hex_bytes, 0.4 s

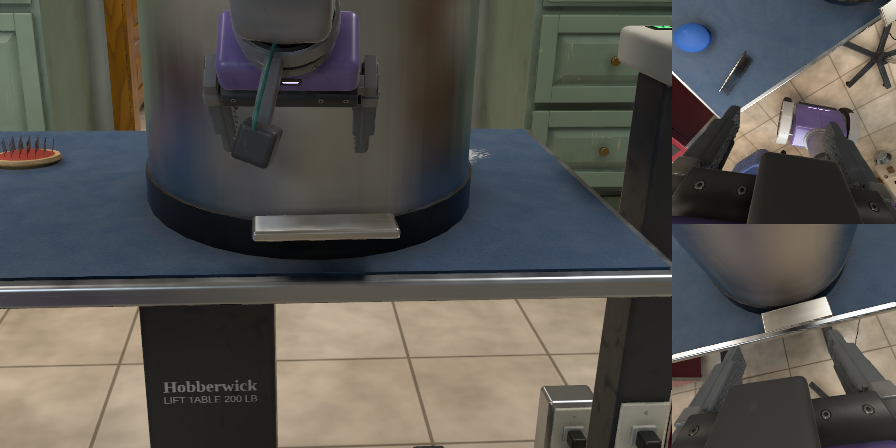R -30 171 653, 1 70 71, 100 0 0, 94. L -336 12 755, 0 100 0, 75 0 -66, 94. Camera 338, 0 36 93, 100 -1 0

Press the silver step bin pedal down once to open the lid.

7F37FA7DD800800800000800800800800800800000
